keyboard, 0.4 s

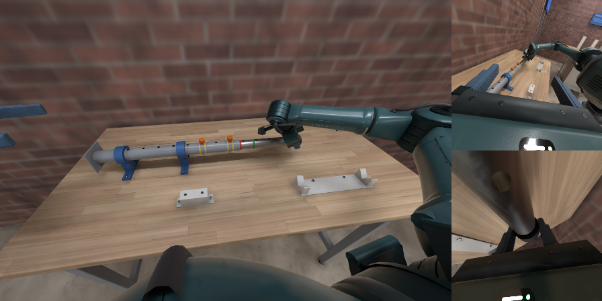R 274 360 481, 57 75 35, -12 -34 93, 45. L -368 138 237, 91 7 41, 41 -1 -91, 110. Base. Camera 432, 0 65 76, 100 0 0

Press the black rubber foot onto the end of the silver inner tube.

R> a8 s2 x10
